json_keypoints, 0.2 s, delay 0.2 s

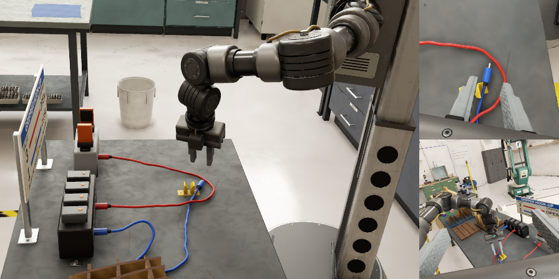R 331 81 531, 24 97 -7, 97 -24 3, 110. L 398 472 95, -3 -30 -95, -100 9 0, 32. Camera 209 1582 766, 13 -87 -48, -98 -19 8
{"right": {"points": [301.2, -35.4, 539.2, 267.5, 96.5, 529.1, 393.6, 64.8, 532.4]}, "left": {"points": [401.3, 508.1, 209.1, 372.4, 473.9, 94.8, 424.2, 469.2, 94.9]}}

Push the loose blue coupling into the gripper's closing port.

{"right": {"points": [301.4, -35.6, 539.1, 267.8, 96.2, 529.0, 393.9, 64.5, 532.4]}, "left": {"points": [402.6, 507.0, 174.7, 376.2, 470.3, 61.3, 420.1, 466.0, 61.1]}}
